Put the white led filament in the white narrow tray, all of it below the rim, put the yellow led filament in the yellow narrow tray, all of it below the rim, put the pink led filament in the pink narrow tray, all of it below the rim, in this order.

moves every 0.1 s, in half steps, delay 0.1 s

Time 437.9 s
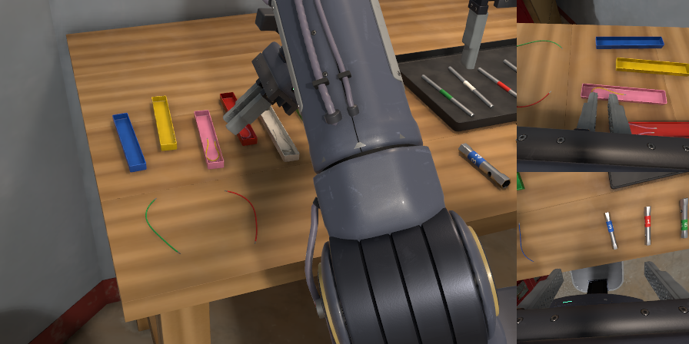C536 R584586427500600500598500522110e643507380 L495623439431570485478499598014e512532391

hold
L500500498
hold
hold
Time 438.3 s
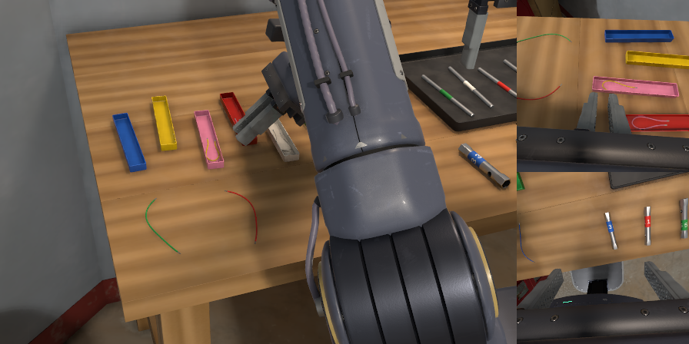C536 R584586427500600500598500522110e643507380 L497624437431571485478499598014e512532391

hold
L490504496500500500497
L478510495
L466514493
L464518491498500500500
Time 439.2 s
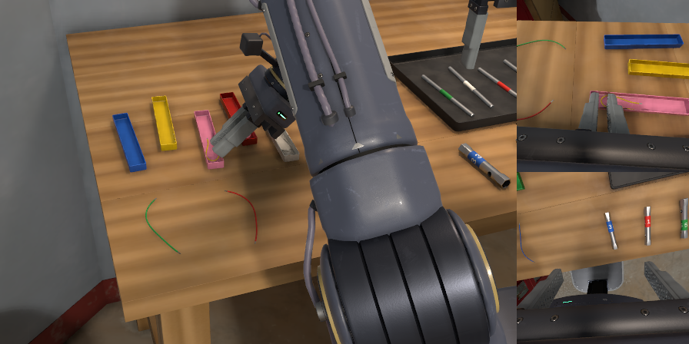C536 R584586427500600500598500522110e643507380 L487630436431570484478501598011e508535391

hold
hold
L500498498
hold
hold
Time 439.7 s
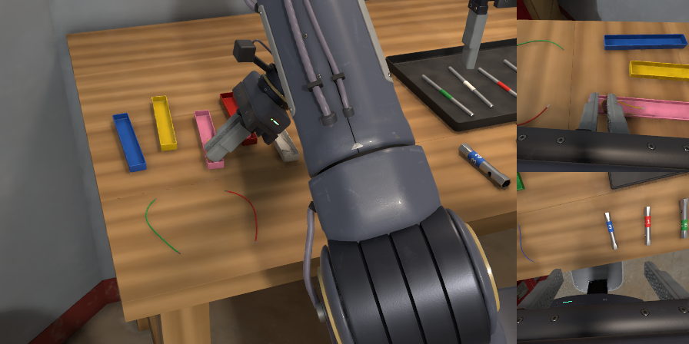C536 R584586427500600500598500522110e643507380 L486631435431571484478501598011e508535392

L500502498502500500500
L500506498
L500506498
hold
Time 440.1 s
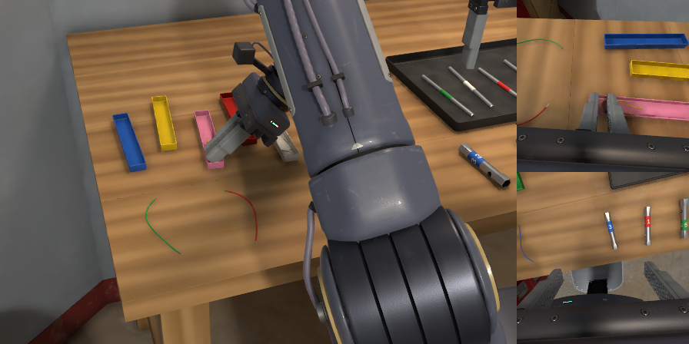C536 R584586427500600500598500522110e643507380 L486632435431571484478500598011e508535392

hold
L502500498500500500497
hold
hold
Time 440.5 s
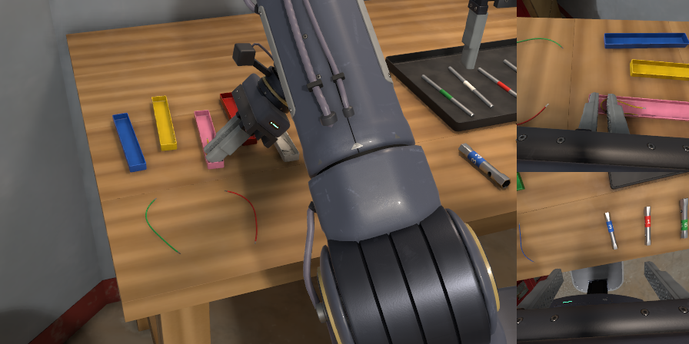C536 R584586427500600500598500522110e643507380 L486632435431570484478500598011e508535392

L500500498
L500500498500500500497
hold
hold
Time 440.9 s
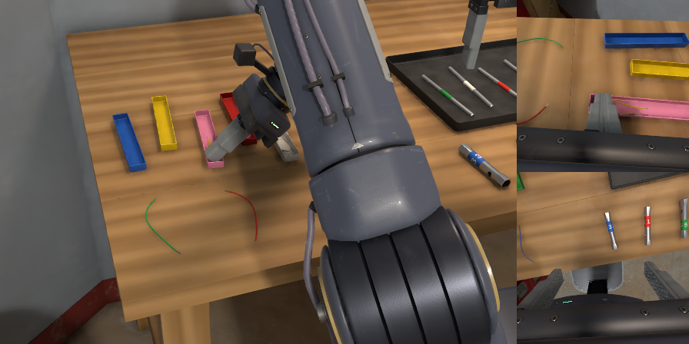C536 R584586427500600500598500522110e643507380 L486632435431570484478500598000e508535392

hold
hold
hold
L500492500
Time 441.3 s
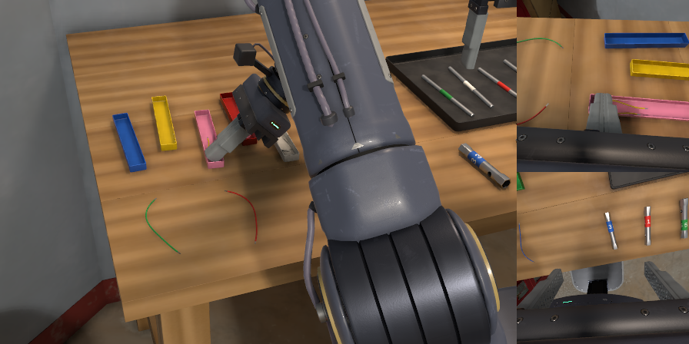C536 R584586427500600500598500522110e643507380 L486632435431570484478500598000e508535392

L498480504
L498466512
L495458520
L493452528
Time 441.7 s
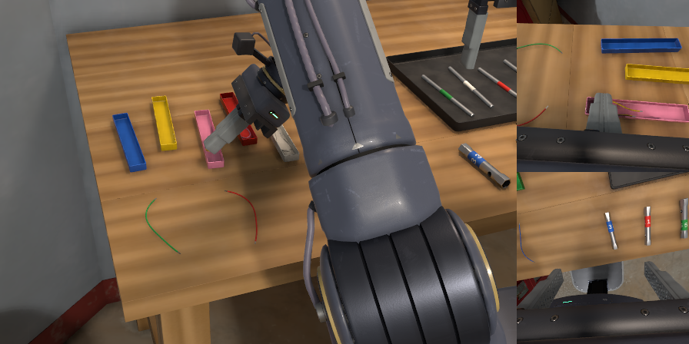C536 R584586427500600500598500522110e643507380 L485626438431570484478500598000e508534391

L493448532
L493448532
L493454528
L487462528e494504502
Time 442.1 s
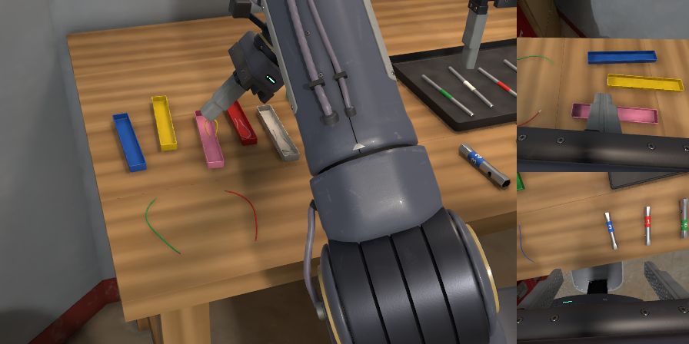C536 R584586427500600500598500522110e643507380 L484617444431571484478500597000e508532390

L483468531
L475480533
R500500498 L473488535
L469496535
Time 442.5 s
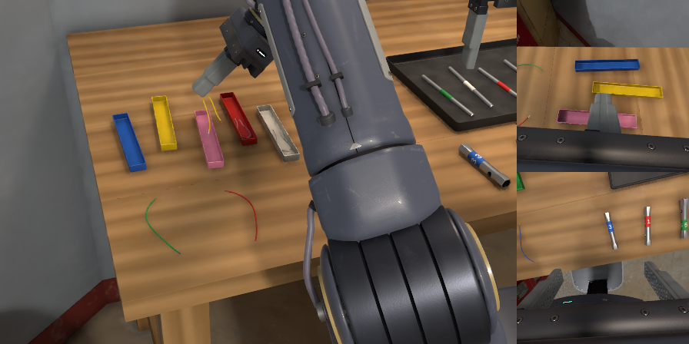C536 R584586427500600500598500522110e643507380 L479612452431571484478500597000e507535392

L469500537
L469500535
L469500533
L469500531
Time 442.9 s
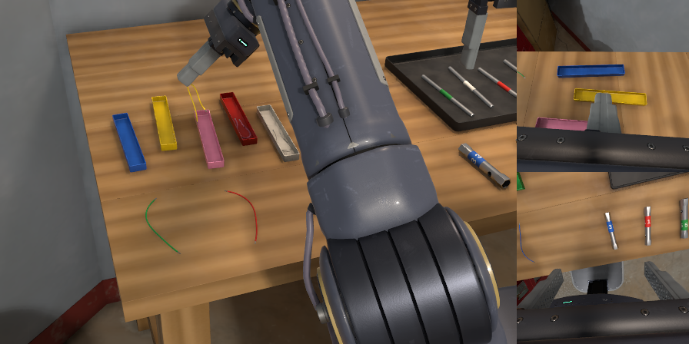C536 R584586427500600500598500522110e643507380 L472612459431571484478500597000e507541396

L471500531502500500500
L473498529
L477498525
L481498521
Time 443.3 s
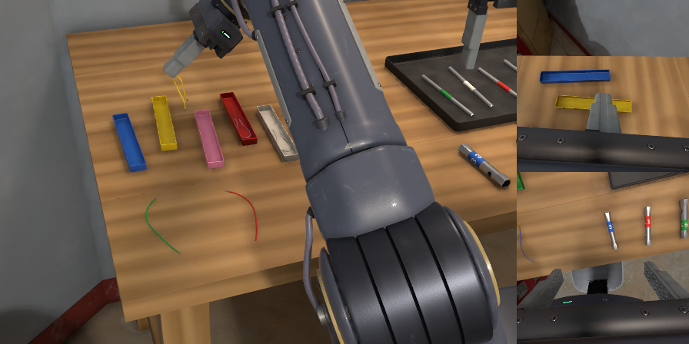C536 R584586427500600500598500522110e643507380 L467612466431571484477500597000e507548400

L483498519
L485498515
L490498512
L494498508
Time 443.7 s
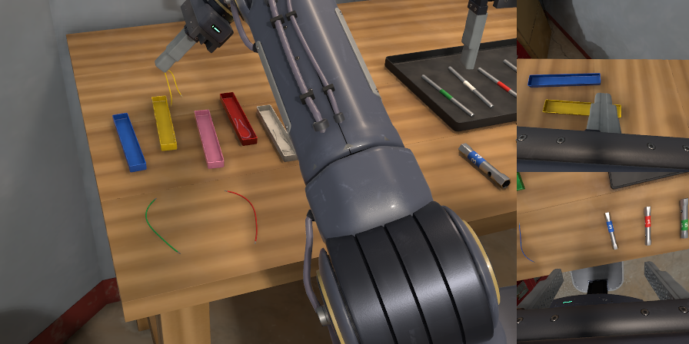C536 R584586427500600500598500522110e643507380 L464612469431571484477500597000e507552402

L496498504
L496498502
hold
hold
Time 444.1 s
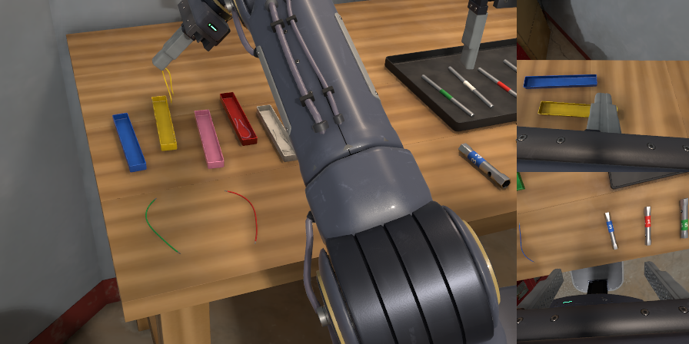C536 R584586427500600500598500522110e643507380 L463612470431571484478500597000e508554403

hold
hold
hold
L502498498
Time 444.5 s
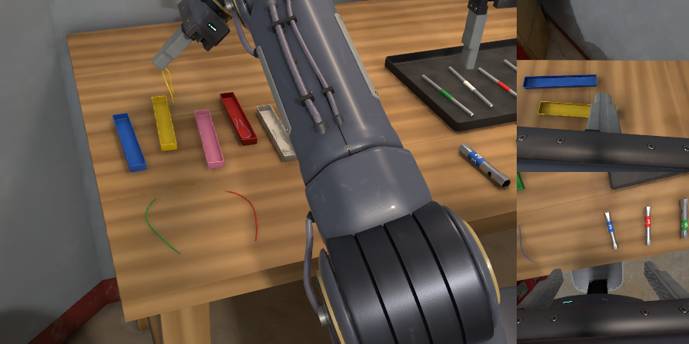C536 R584586427500600500598500522110e643507380 L463612470431571484478500597000e508554403

hold
hold
hold
hold
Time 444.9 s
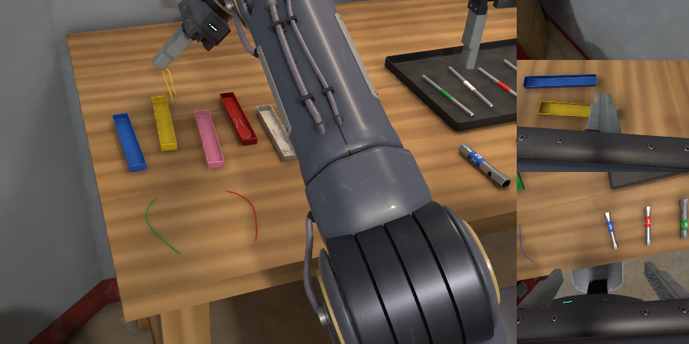C536 R584586427500600500598500522110e643507380 L463612470431571484478500597000e508554403

hold
hold
hold
hold
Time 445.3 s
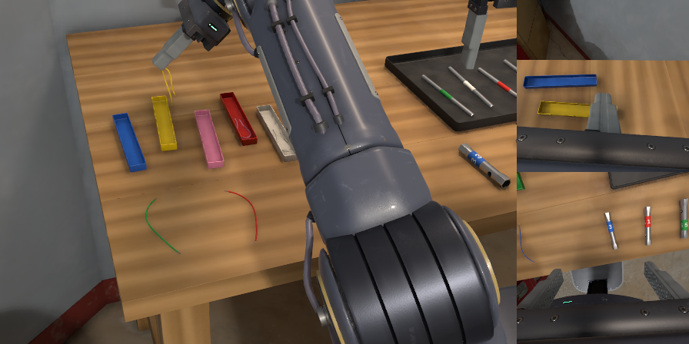C536 R584586427500600500598500522110e643507380 L463612470431571484478500597000e508554403

hold
hold
hold
L498500496500498500500
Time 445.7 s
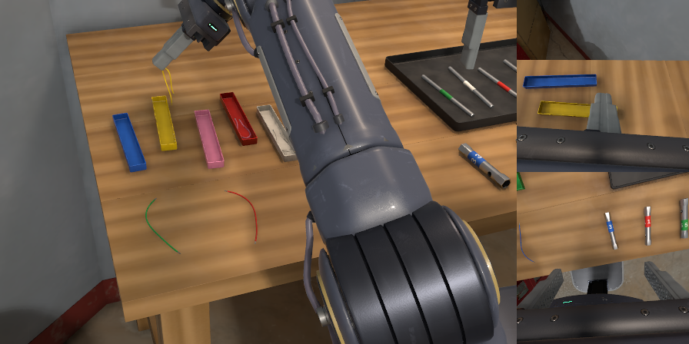C536 R584586427500600500598500522110e643507380 L463612470431571484478500597000e508554403

L494500496
L490500496
L490498496
L490498494
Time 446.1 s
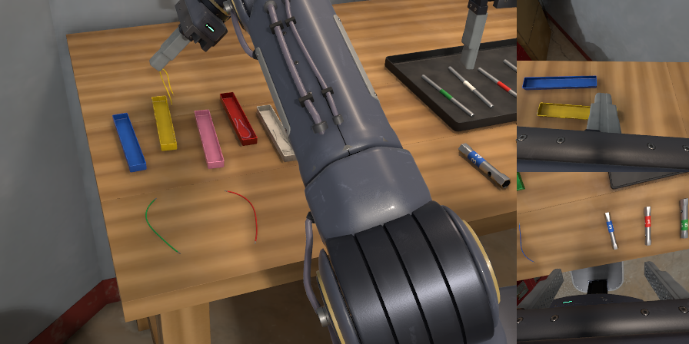C536 R584586427500600500598500522110e643507380 L461613470431571484477500597000e507554403

L490500494
L490500496
L492500496
L494500496
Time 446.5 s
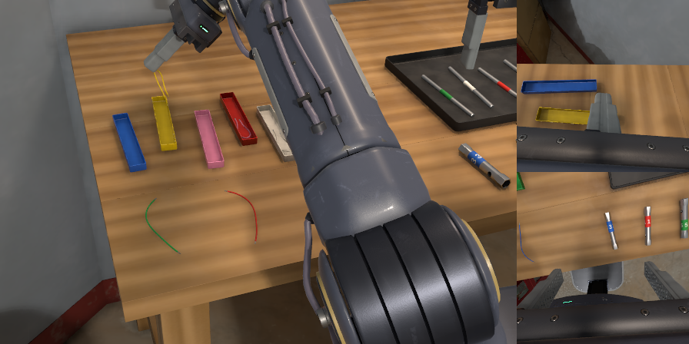C536 R584586427500600500598500522110e643507380 L459613469431571484477500597000e506554403

L496498496
L496498498
hold
hold
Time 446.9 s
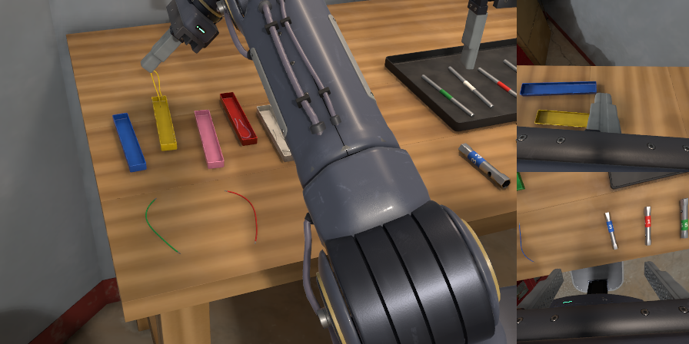C536 R584586427500600500598500522110e643507380 L458613469431571484477500597000e505554402

hold
hold
hold
hold
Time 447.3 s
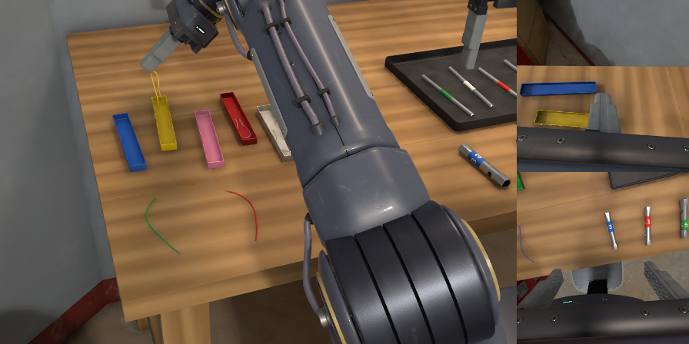C536 R584586427500600500598500522110e643507380 L458613469431571484477500597000e505554402

hold
hold
hold
hold
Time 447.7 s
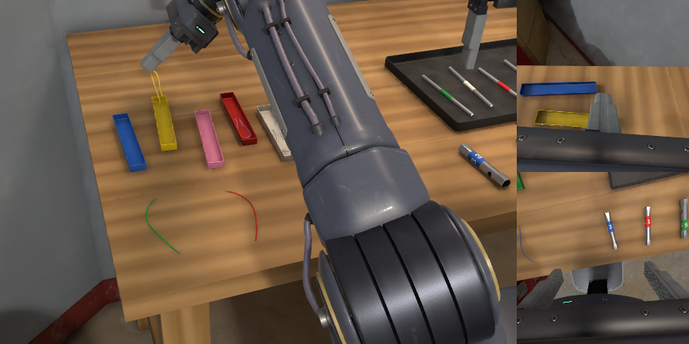C536 R584586427500600500598500522110e643507380 L458613469431571484477500597000e505554402

hold
hold
hold
L500500496
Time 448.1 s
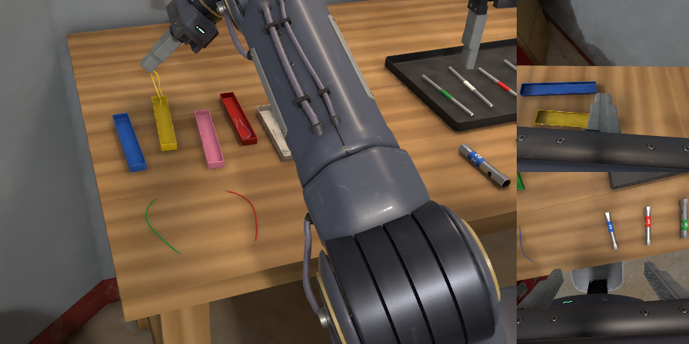C536 R584586427500600500598500522110e643507380 L458613469431571484477500597000e505554402

L500502496498500500500
L500506494
L502508494
L502506492
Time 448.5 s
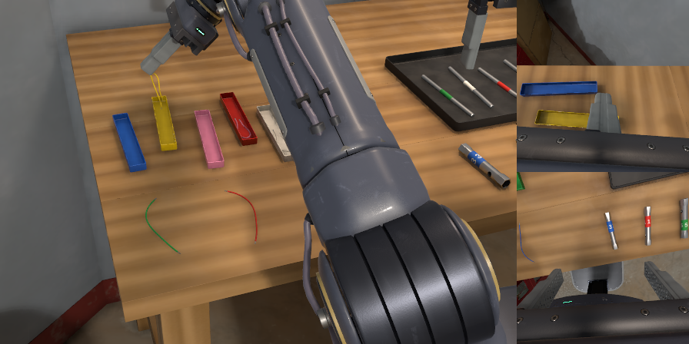C536 R584586427500600500598500522110e643507380 L458614469431571483477501597000e505555402

L502500492
L502500488
L503500486
L503500484
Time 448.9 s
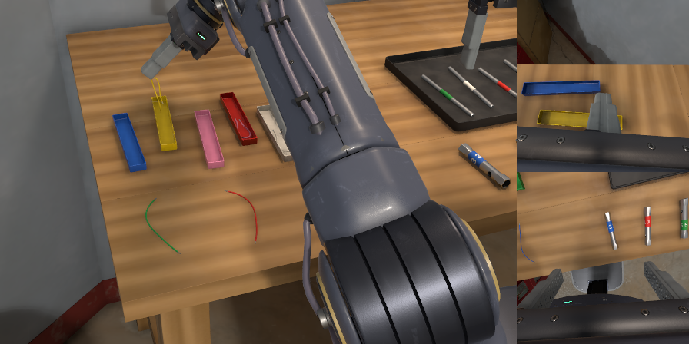C536 R584586427500600500598500522110e643507380 L459615467431570483477501597000e505552401

L505502482
L507506474
L509512468
L511518462
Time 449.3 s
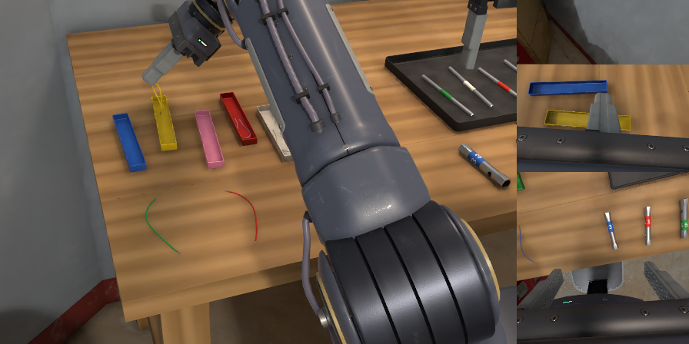C536 R584586427500600500598500522110e643507380 L460617462431570483477500597000e503548399

L516524457e487480482
L520528455
L522532457
L523534459
